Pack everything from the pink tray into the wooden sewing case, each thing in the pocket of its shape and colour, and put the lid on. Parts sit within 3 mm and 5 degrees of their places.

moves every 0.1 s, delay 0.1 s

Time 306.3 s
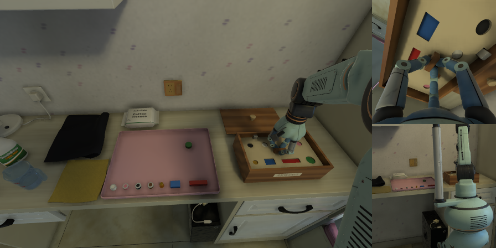C546 R594639348504600495493505600013t500483647i508508645m487508644e568530282 E497546

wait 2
Rt500508497i499496499m499497500
Rt500500501i499500500m501500500
Rt500498500i502501500m498501500
Rt500496499i504502500m496502500
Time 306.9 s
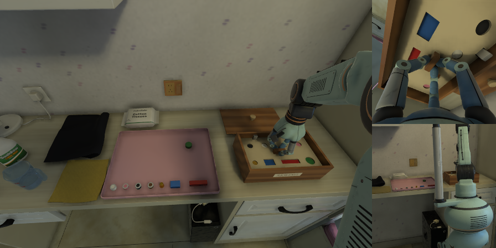C546 R594639348504600495493505600015t500481648i507509645m487509644e568530282 E497546

Rt500489498i514506500m488506501
Rt500487499i520507501m484508502
Rt500491500i515505501m489506502
Rt500497500i508502501m497502501
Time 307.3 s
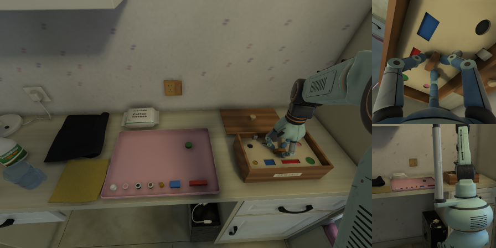C546 R594639348504600495493505600044t500469647i524515646m473515646e568529282 E497546

hold
Rm502499501
R500494500
R500482500
R493474501500498500500t500502500i499499500m502499500
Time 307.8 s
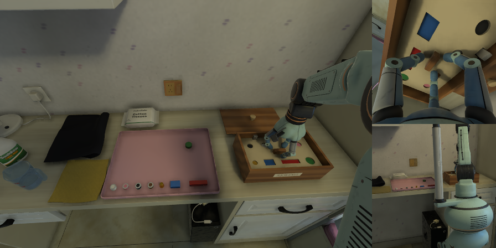C546 R594637348504600495493505600044t500470647i526515646m474515647e568528280 E497546

R482472503500496500500t500506498i494496498m506496497
R469479506500494501500t500502500i499499500m503498499
R457488509500492501500t500505498i494496498m507496497
R450496510500490501500t500500501i500500501m500500501
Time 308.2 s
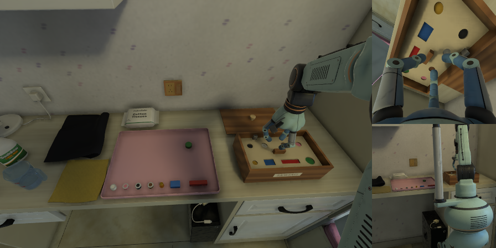C546 R584627350504600496486505599036t500473646i523513645m478512645e563526277 E497546

R447501511501489501500t500504499i495497499m505497499
R448505511501488502500t500499501i500500501m499501501
R448507510500488502500t500498501i502501501m497502501
R448508510500488502500
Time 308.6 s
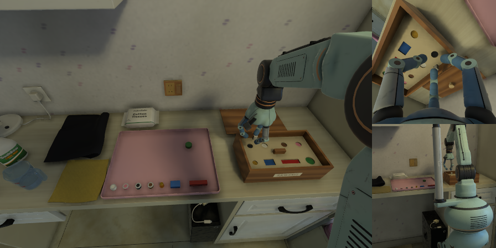C546 R561628355503600497469504595031t500475646i520511645m481511645e556527279 E497546

R447509511501488502500
R449510510501488502500m498501501
R449510510501487502500
R448512511501488502500
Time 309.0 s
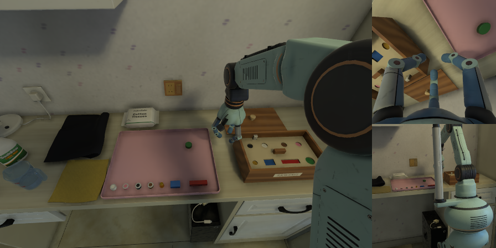C546 R538632359502600498452503588037t500473647i523513646m477513646e549531284 E497546

R449513511501489502500
R452516510501490501500
R453521509501490501500
R462525507501492501500
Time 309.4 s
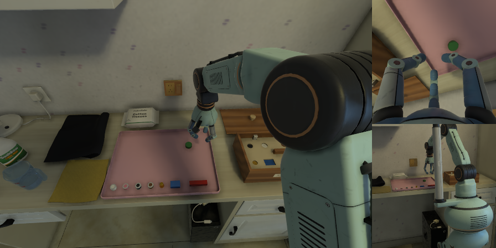C546 R516638364501600499438502578038t500473647i523513646m476514647e539538291 E497546

R477528505501495501500
R489525503501497501500
R497513501
R500505500
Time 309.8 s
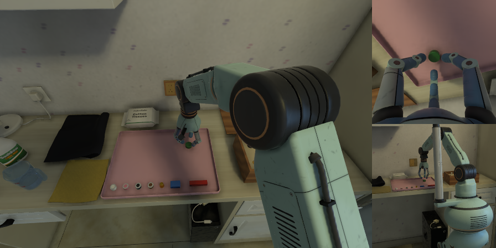C546 R507649365501600500432501574038t500473647i523513646m476514647e535544295 E497546

hold
hold
hold
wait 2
R501506500
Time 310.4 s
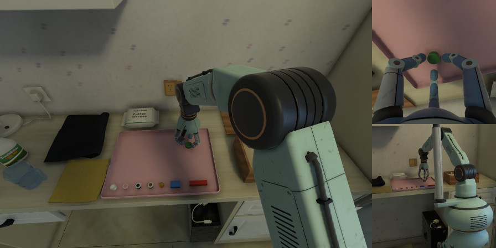C546 R507649365500600500432500574038t500473647i523513646m476514647e535544295 E497546

R501511499t500506500i495497500m505497500
R500510499t500512500i490494500m511494500
R500506500t500512500i490494500m511494500
Rt500503499i496498499m505497498
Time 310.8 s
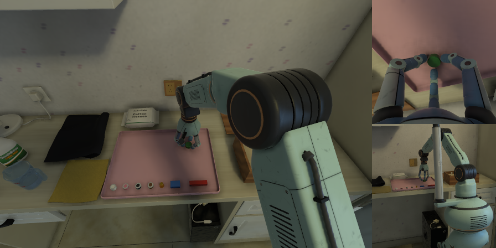C546 R507653365500600500432500574025t500480647i518510647m482511647e535545296 E497546

Rt500505496i492496495m508495495
Rt500509494i487493492m512493492
R500501500
R500498500i488494494m512494494
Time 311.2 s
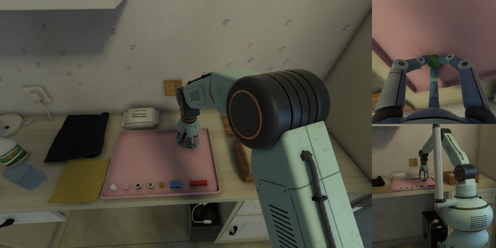C546 R507653365500600500432500574022t500481646i517509646m483509646e535545296 E497546

R501487500t500509497
R505474499
R517467495
R530465493
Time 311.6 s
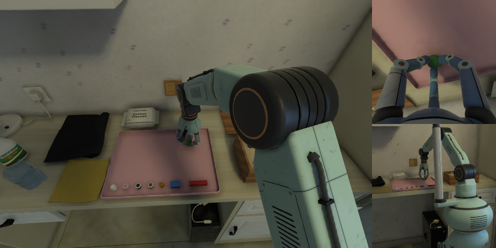C546 R509646365500600500432500574022t500481646i517509646m483509646e538540292 E497546

R541470490
R547478488
R550484488
R552487488499499500500
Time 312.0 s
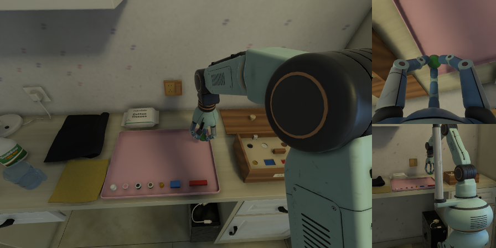C546 R527634360500600501432500574022t500481646i516509646m483510646e547531284 E497546

R552490488
R552491487
R552492487i489493495m511494495
R553493487
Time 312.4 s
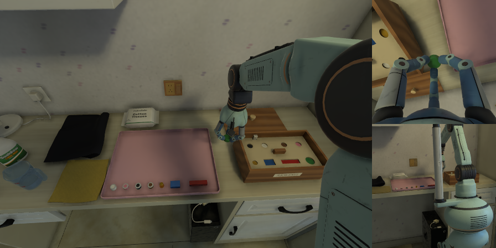C546 R550629355499600500432500573022t500481646i516509646m483510646e555526277 E497546

R553495488
R553495488
R552496488
R552496488
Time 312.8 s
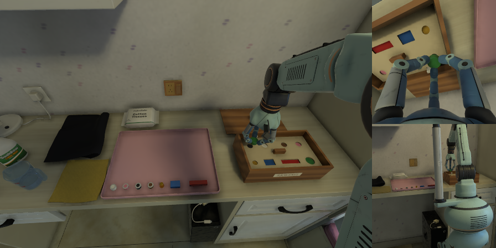C546 R574627349499600500432500573022t500481646i517509646m484510646e562524273 E497546

R553497487
R553498487500501500500
R553500488
R553503488500500499500
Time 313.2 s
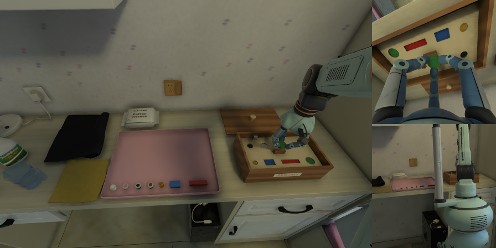C546 R598626344499600500432499574022t500481646i517509646m484510646e568524272 E497546

R550509488
R547514489
R533521492
R518524496
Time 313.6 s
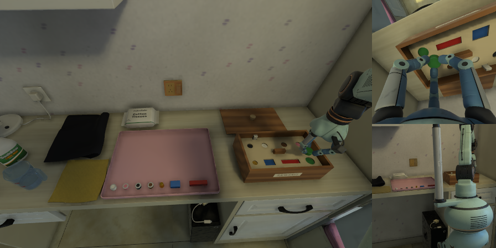C546 R619631339499600500432500573022t500481646i517509646m484510646e576527276 E497546

R507517499
R502508500
R499502500
hold
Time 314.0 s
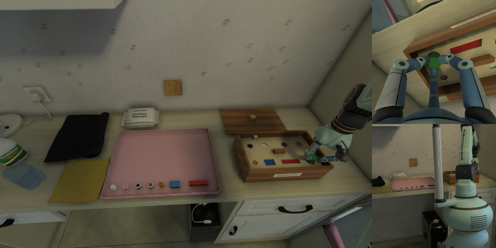C546 R622637338500600500432500573022t500481646i517509646m484510646e578529277 E497546

R500500500
hold
hold
Ri488493494
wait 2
R500502500
R501504499
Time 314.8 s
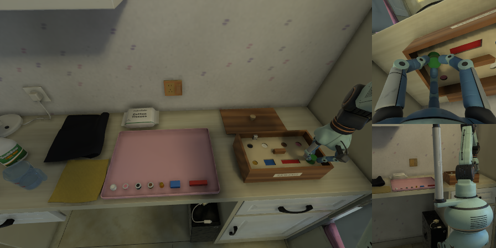C546 R622637338500600500432500573022t500481646i517509646m484510646e578529278 E497546

R501506499
R500507499
R500506500
hold
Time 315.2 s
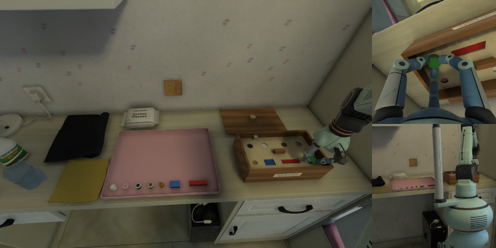C546 R622640338500600500432500573022t500481646i517509646m484510646e579530278 E497546

R500501500
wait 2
Rt500507497i491494495m508495496
Rt500502499i497498499m503498499
Rt500499500i501501500m499501500
Rt500497500i503502500m497502500
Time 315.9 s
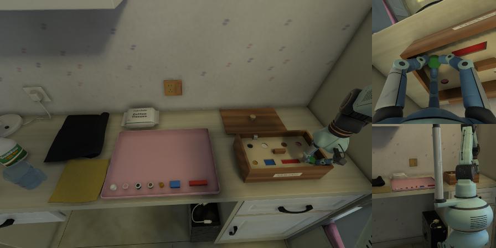C546 R622640338500600500432500573023t500481646i517509646m483510646e579530278 E497546

Rt500495500i504503500m496503500
Rt500492500i506504500m493504500
Rt500494500i505503500m495503500
Ri503502500m497501500
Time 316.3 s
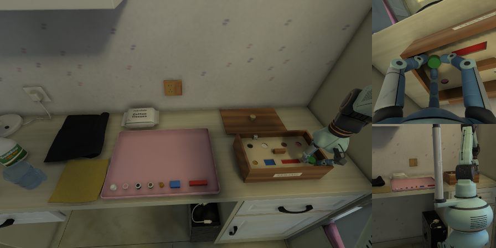C546 R622640338500600500432500573035t500474646i522513646m478513646e579530278 E497546

Rm499500500
R500500501
R500498501
R499489500
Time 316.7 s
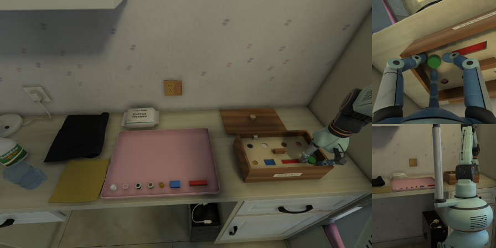C546 R622640338500600500432500573039t500472646i524514646m476514646e579530278 E497546

R496478500t500504500i496498500m504498500
R483475498500499500500
R469478496500498500500t500504500i496498500m504498500
R457485494500497500500t500504500i496498500m504498500
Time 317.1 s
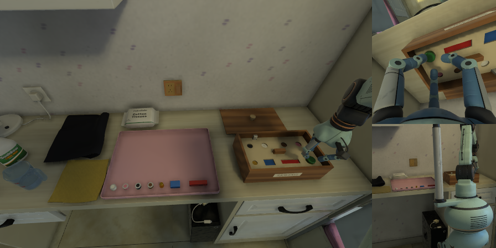C546 R615630337500600500431500572032t500476646i521512646m480512646e573525273 E497546

R450491493500497501500t500503499i496498498m504498498
R446495493500497501500t500502500i498498500m502499500
R445498493499496500500t500503499i496497498m504498498
R446500493499496500500t500499501i502501501m498501501
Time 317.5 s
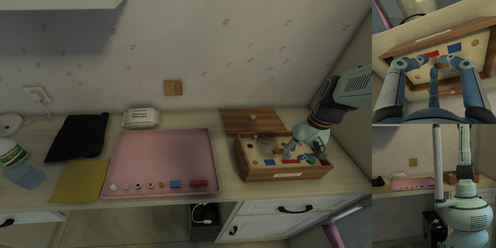C546 R592627334501600500428500569025t500479646i517510646m483510646e563520265 E497546

R446502493500496501500t500503499i497498499m503498499
R447503492500496501500t500498501i502501501m498501501
R447503493500496501500t500503499i497498499m503498499
R447503493499496501500t500505498i493496497m506496497
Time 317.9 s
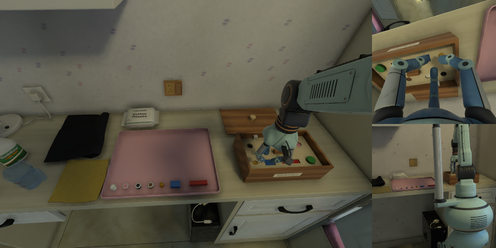C546 R568628331501600501423500564023t500480646i517510646m483510646e558517259 E497546

R446504493499496501500t500507497i492495496m508495496
R447504493500496501500t500498501i503502502m497501502
R447505493500495501500
R447505494500495501500
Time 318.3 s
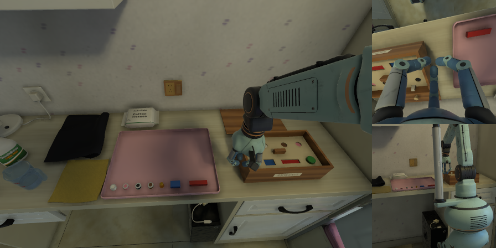C546 R545630328501600500419501559019t500482646i515508645m485508645e554517257 E497546

R446505494500496501500m497502501
R446506494500496501500
R447507493499496501500
R446508493499496501500
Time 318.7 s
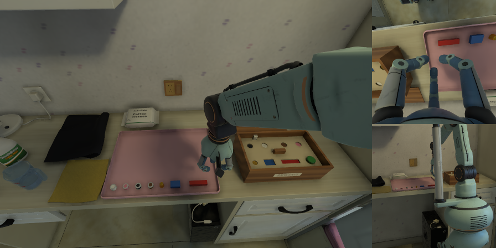C546 R521633325501600500416501554025t500480646i518510647m482510646e549518261 E497546

R446508494500496501500
R447509494500496501500
R447511494500497502500
R449515494500497502500
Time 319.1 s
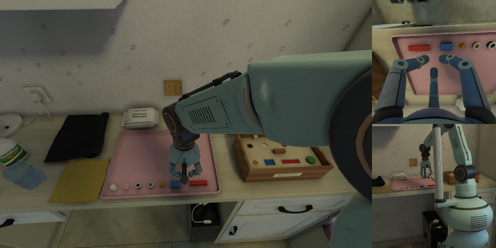C546 R497636322501600500413501549025t500480646i518510647m482510646e541522267 E497546

R453519495500497501500
R465524497
R481525498500499501500
R492518499
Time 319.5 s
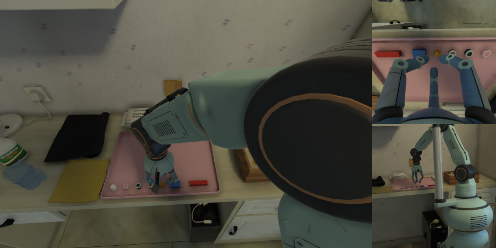C546 R482646320501600500412501547025t500480646i518510647m482510646e531528273 E497546

R498508500
hold
hold
hold
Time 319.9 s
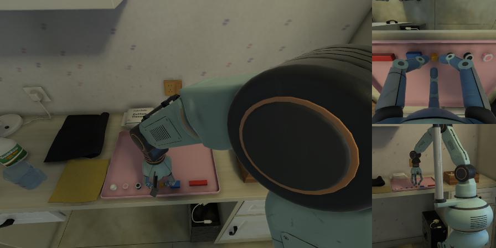C546 R482648320500600500411500546025t500480646i518510647m482510646e529529274 E497546

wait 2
R500505500
R499509500
R499510500
R500509500t500504500i495497500m504498500
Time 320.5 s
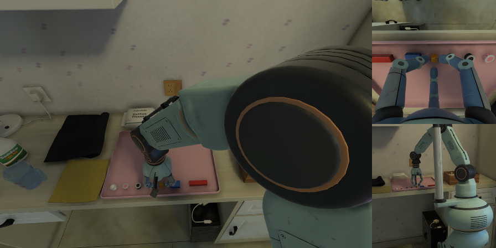C546 R481650320500600500411500547025t500480646i518510647m482510646e528530275 E497546

R501507500
R500504500t500504500m504498500
Rt500504500i495497499m504498500
Rt500504500i495497500m504498500
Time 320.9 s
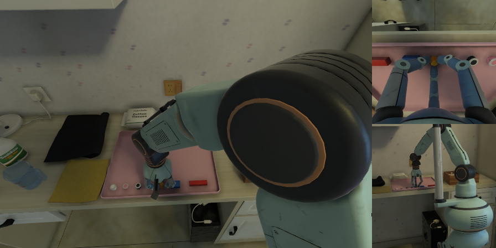C546 R481653320500600500411500547016t500484646i513508647m486508647e527531276 E497546

Rt500504500m504498500
Rt500499500i500500499m502499500
Rt500503498i495497496m505497497
Rt500507496i490494494m509495494
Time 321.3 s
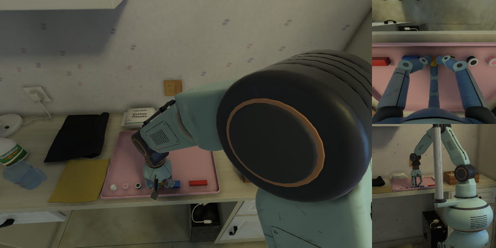C546 R481653320500600500411500546012t500485647i511507647m488507647e528531276 E497546

Rt500509496i489494494m510494494
Rt500507497i492495496m507496496
hold
hold
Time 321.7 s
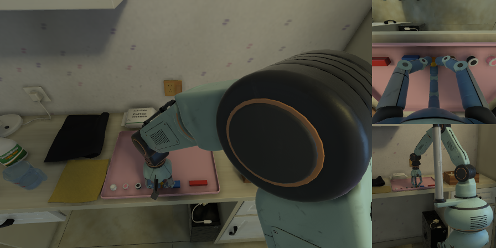C546 R481653320500600500411500546010t500486646i510506646m489506646e528531276 E497546

R503491500500499500500
R508483501
R522480503500498500500
R536481506499497501500
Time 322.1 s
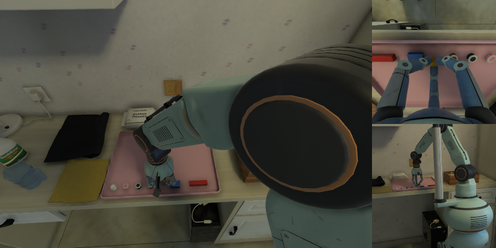C546 R486647320500600500411500545010t500486646i510506646m489506646e532527273 E497546

R545482508499496501500
R548484509499495501500
R548485509499494501500t500507496i491494495m508495495
R549485509500494500500t500508496i490493494m510494494
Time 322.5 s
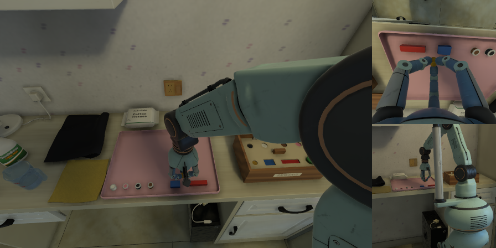C546 R507640324497600499407498538010t500486646i510506646m489506646e544522267 E497546

R549485509500494500500t500509496i489493494m511493494
R548485509499494501500
R549486509499494501500
R550487509499493500500
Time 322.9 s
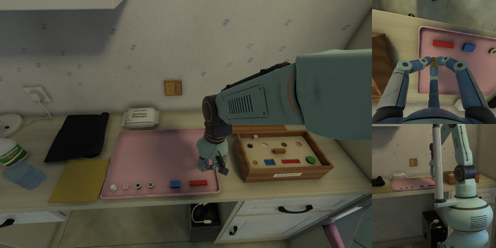C546 R528633328495600498405496529009t500487646i510506646m489506646e551519262 E497546

R550487509500493500500
R550488510500494501500
R551491510500495501500
R551495510500495500500
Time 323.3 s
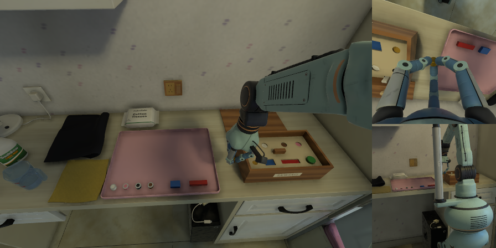C546 R551628332493600497402494520009t500487646i510506646m489506646e556518261 E497546

R547501509499495500500
R543508509500496500500
R529518506500497500500
R514524503500498499500
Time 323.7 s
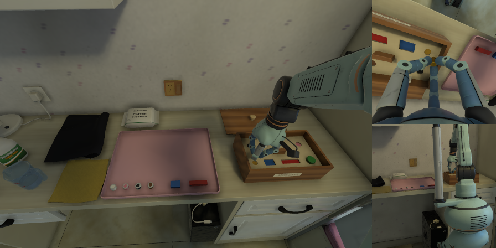C546 R568632335492600496401493514009t500487646i510506646m489506646e560520267 E497546

R505518501t500508496i492493495m509495495
R501508500t500507497i493494496m507496496
Ri494494496
hold
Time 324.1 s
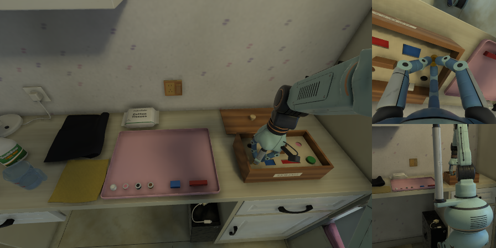C546 R570636336493600496401494513009t500486646i510505646m489506646e560522269 E497546

hold
hold
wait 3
R499503500
R498505500
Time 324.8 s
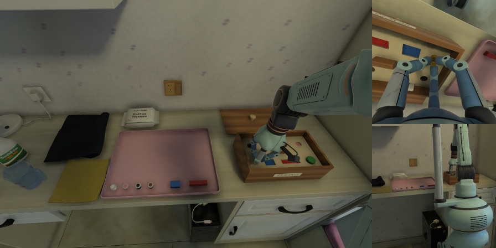C546 R569637336493600496401494513010t500486646i510505646m489506646e560522270 E497546

R498504500
R499503500
R500503500
R500504500
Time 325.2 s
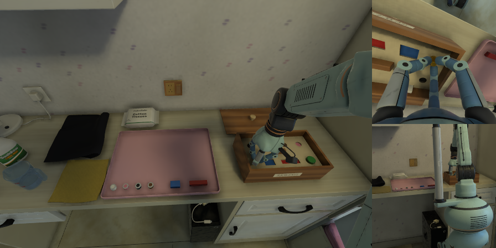C546 R569639336493600496401494513010t500486646i510505646m489506646e560522271 E497546

R500504500
R500503500m506496497
hold
hold
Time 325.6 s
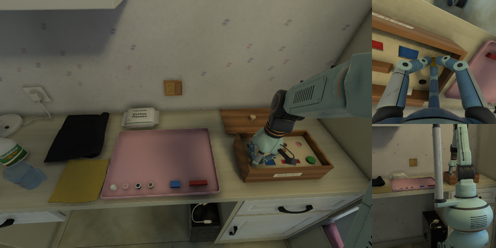C546 R569640336493600496401494513010t500486646i510505646m489506646e560523271 E497546

hold
Rt500504498i497497498m503498498
Rt500499500i499500500m501500500
Rt500498500i502501500m498501500
Rt500496500i504502500m496502500
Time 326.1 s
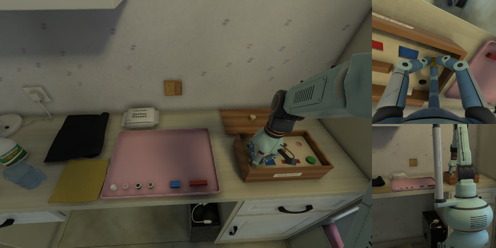C546 R569640336493600496401494513011t500485647i511506647m488507646e560523271 E497546

Rt500493500i508505500m493504500
hold
Rt500496500
hold
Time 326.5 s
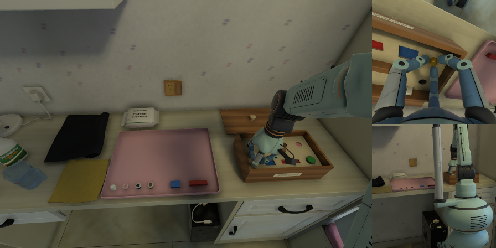C546 R569640336493600496401494513026t500478647i518510647m482510646e561523271 E497546

R500493500
R500482500
R494474499500501500500t500489500i509506500m491506500
R484474497500502500500
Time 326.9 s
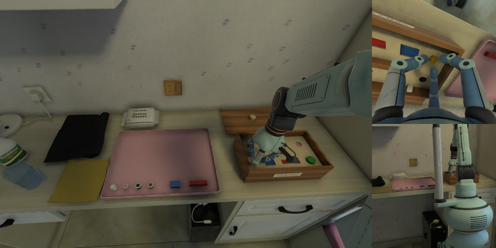C546 R569635336493600496401494514028t500478647i519511647m481511647e560521267 E497546

R471481496500504499500i508505500
R458491494500505499500m496502500
R450500492500506499500
R448506491500506499500
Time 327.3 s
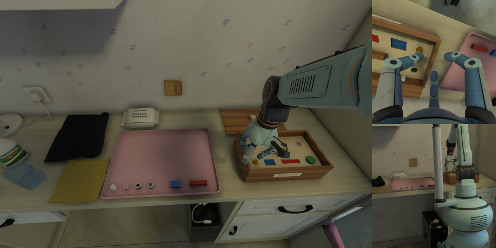C546 R554628333495600497402495520049t500467647i528516647m472516647e556518261 E497546

R450510492500507499500
R449513492500507499500
R449514493500507499500
R449515493501507499500
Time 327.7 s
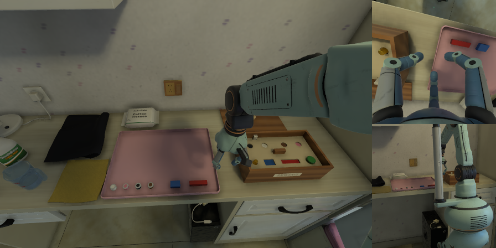C546 R531633330497600498405498530049t500467647i528517647m472516647e551519263 E497546

R450515492501507499500
R449516492501507499500
R451517493500507500500
R452518493500506500500
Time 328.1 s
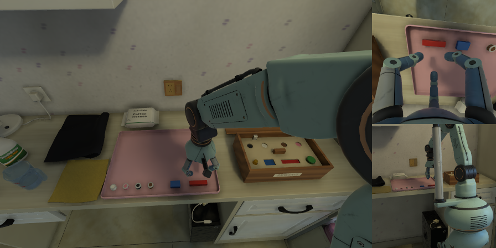C546 R509639326500600499408500540049t500467647i528517647m472516647e543523269 E497546

R460520494501504500500
R474522496501503500500
R487517498
R496510500
